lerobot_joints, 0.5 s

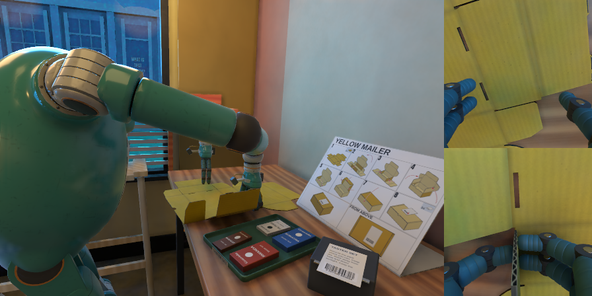R joints 74 39 -74 71 77 -75 -34, 537 -159 5, 0 0 -100, 14 99 0, 0, tips 0 -10 129, 12 7 130, -12 7 130. L joints 80 41 -77 80 80 -78 -60, 518 132 52, 0 1 -100, 44 90 1, 96, tips 0 57 146, 12 -56 147, -12 -57 147. Torso joints 474. Base. Camera -39 -792 401, 56 80 -20, 82 -57 3
{"right_j1.pos": 74.4, "right_j2.pos": 38.9, "right_j3.pos": -73.7, "right_j4.pos": 71.0, "right_j5.pos": 76.6, "right_j6.pos": -75.3, "right_j7.pos": -34.3, "right_grip.pos": 0, "right_thumb_x.pos": 0.0, "right_thumb_y.pos": -9.9, "right_thumb_z.pos": 128.7, "right_index_x.pos": 11.5, "right_index_y.pos": 6.7, "right_index_z.pos": 130.2, "right_middle_x.pos": -11.5, "right_middle_y.pos": 6.7, "right_middle_z.pos": 130.4, "left_j1.pos": 80.3, "left_j2.pos": 41.3, "left_j3.pos": -76.7, "left_j4.pos": 80.2, "left_j5.pos": 80.5, "left_j6.pos": -78.2, "left_j7.pos": -60.3, "left_grip.pos": 76, "left_thumb_x.pos": 0.0, "left_thumb_y.pos": 57.1, "left_thumb_z.pos": 145.8, "left_index_x.pos": 11.5, "left_index_y.pos": -56.3, "left_index_z.pos": 146.8, "left_middle_x.pos": -11.5, "left_middle_y.pos": -56.5, "left_middle_z.pos": 146.9, "t1.pos": 474.0, "forward.pos": 0.0, "left.pos": 0.0, "turn_left.pos": 0.0}

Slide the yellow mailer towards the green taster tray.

{"right_j1.pos": 74.4, "right_j2.pos": 38.9, "right_j3.pos": -73.7, "right_j4.pos": 71.0, "right_j5.pos": 76.6, "right_j6.pos": -75.3, "right_j7.pos": -34.3, "right_grip.pos": 11, "right_thumb_x.pos": 0.0, "right_thumb_y.pos": -16.2, "right_thumb_z.pos": 128.7, "right_index_x.pos": 11.5, "right_index_y.pos": 14.8, "right_index_z.pos": 130.2, "right_middle_x.pos": -11.5, "right_middle_y.pos": 14.8, "right_middle_z.pos": 130.4, "left_j1.pos": 80.2, "left_j2.pos": 41.3, "left_j3.pos": -76.7, "left_j4.pos": 80.2, "left_j5.pos": 80.5, "left_j6.pos": -78.2, "left_j7.pos": -60.3, "left_grip.pos": 76, "left_thumb_x.pos": 0.0, "left_thumb_y.pos": 56.7, "left_thumb_z.pos": 146.0, "left_index_x.pos": 11.5, "left_index_y.pos": -56.7, "left_index_z.pos": 146.8, "left_middle_x.pos": -11.5, "left_middle_y.pos": -56.9, "left_middle_z.pos": 146.8, "t1.pos": 474.0, "forward.pos": 0.0, "left.pos": -0.1, "turn_left.pos": 0.0}
